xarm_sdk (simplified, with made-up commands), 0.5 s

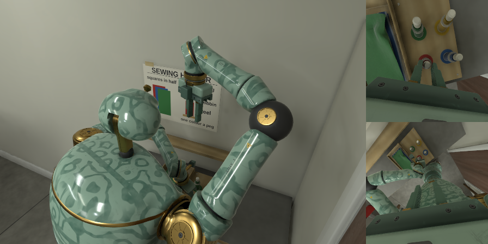R 316 -19 1354, 0 0 -100, -13 -99 0, 30. L 372 41 886, 34 -4 -94, -14 -99 -1, 22. Base. Camera -196 -446 1749, 62 58 -53, 68 -73 1
right.set_servo_cartesian([316.2, -18.5, 1353.8, 180.0, 0.0, -7.6])
right.set_gripper_position(233)
left.set_servo_cartesian([372.0, 41.4, 885.9, -179.5, -20.0, -8.1])
left.set_gripper_position(172)
base.move(0.0, 0.0, 0.0)

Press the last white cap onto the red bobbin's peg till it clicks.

right.set_servo_cartesian([315.5, -18.3, 1353.7, 180.0, -0.1, -7.6])
left.set_servo_cartesian([371.3, 41.3, 890.2, -179.6, -20.0, -8.1])
left.set_gripper_position(309)
